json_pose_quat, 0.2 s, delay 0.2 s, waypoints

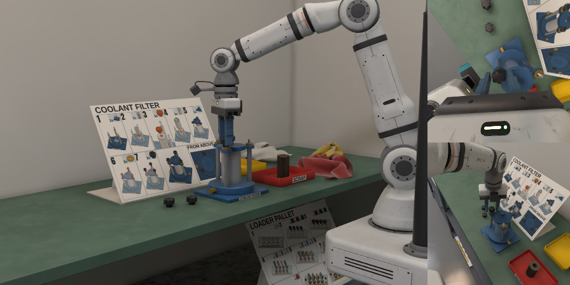R 473 234 168, 0 0 -100, 92 -39 0, 36. Camera -603 1277 401, 72 -67 -16, -68 -73 -1
{"arm": {"position": [0.473, 0.234, 0.168], "rotation": [0.002, -0.835, -0.551, 0.000], "gripper": 0.036}}

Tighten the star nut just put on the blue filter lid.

{"arm": {"position": [0.473, 0.234, 0.169], "rotation": [0.004, -0.480, -0.877, -0.002]}}
